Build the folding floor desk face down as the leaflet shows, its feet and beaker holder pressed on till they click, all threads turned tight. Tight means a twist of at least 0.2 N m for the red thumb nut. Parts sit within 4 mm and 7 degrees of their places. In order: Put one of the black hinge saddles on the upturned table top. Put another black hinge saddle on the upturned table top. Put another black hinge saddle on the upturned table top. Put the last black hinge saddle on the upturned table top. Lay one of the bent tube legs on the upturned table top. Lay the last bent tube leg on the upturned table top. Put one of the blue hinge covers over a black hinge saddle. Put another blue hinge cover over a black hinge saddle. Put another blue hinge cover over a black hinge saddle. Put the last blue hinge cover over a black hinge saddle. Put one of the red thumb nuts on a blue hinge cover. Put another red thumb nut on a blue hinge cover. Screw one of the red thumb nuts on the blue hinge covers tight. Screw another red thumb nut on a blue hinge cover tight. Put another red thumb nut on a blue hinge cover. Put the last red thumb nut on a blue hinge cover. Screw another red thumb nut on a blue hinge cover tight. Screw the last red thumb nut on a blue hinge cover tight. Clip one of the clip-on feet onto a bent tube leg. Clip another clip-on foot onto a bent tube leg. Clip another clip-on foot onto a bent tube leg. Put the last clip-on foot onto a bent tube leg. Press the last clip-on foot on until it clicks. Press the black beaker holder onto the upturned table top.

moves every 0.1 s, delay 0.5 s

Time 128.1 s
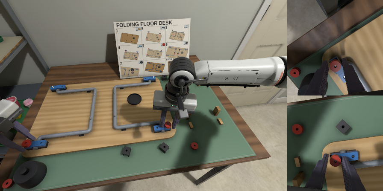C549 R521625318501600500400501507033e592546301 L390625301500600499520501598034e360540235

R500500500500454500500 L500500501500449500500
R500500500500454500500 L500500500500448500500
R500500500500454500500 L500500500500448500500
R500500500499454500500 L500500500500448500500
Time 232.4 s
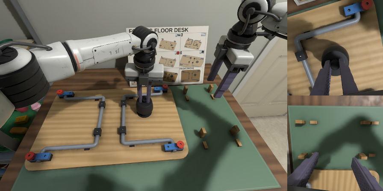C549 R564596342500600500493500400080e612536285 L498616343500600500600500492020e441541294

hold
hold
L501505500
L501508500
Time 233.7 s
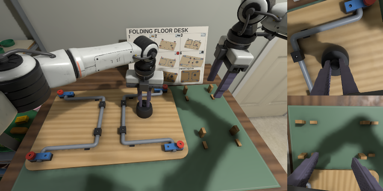C549 R564596342500600500493500400080e612536286 L498622343500600501600500493020e440544295

L500511498
L500506498
L500501498
L500500498
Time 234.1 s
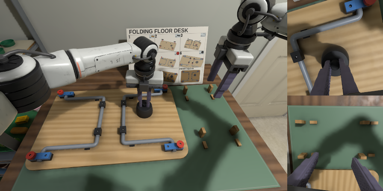C548 R564596342500600500493500400080e612536286 L498622343500600502600500493020e440544295

hold
hold
L500500498499500501510
L500500498499500501509
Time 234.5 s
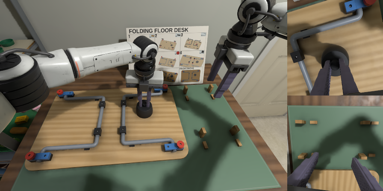C549 R564596342500600500493500400080e612536286 L498622342500600502600500493020e440543294

hold
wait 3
L499493500
L499482500499500500500
L494472496499500500540
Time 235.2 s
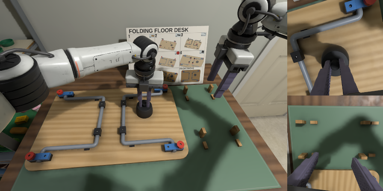C549 R564596342500600500493500400080e612536285 L498622342500600501600500493020e440543294

L483466488499500500540
L472468481499500500540
L464474475499500500540
L460480471499500500528
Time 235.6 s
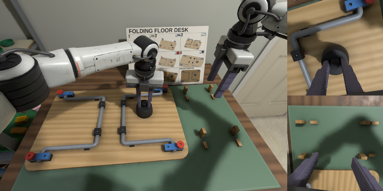C549 R564596342500600500493499400080e612536285 L497621341499600501600501493029e440543294

L460483471
L463486473
L468488477
L475490482
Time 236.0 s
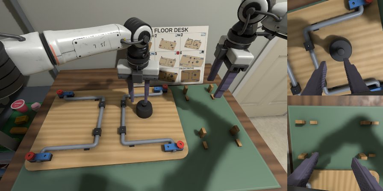C549 R564596342500600499493499400080e612536285 L491607337499600500600500493053e429535294

L481493486
L488496491
hold
hold
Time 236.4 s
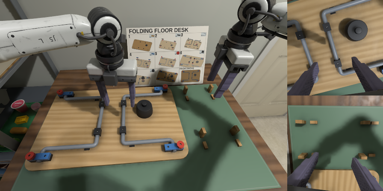C549 R564596342500600499493499400080e612536285 L473599325500600500600500492081e408530289

hold
hold
hold
hold
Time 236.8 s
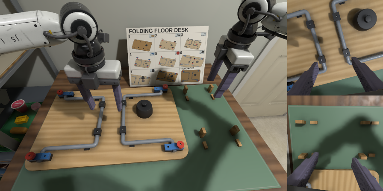C549 R564596342500600500493499400080e612536285 L465596319500600499600500493081e399529284

hold
hold
hold
hold
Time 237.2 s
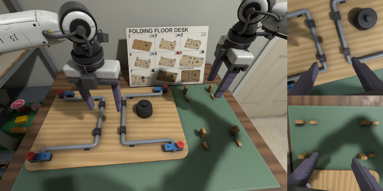C549 R564596342500600500492500400080e612536285 L465596319499600499600500492081e399529284

hold
hold
hold
hold
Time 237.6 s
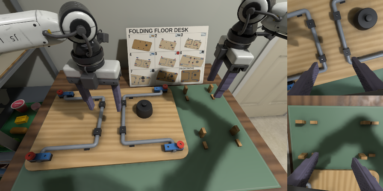C549 R564596342500600500493500400080e612536285 L465596319499600499600500492081e399529284

hold
hold
hold
hold
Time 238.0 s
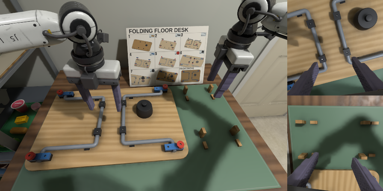C549 R564596342500600500493500400080e612536285 L465596319499600499600500493081e399529284

done
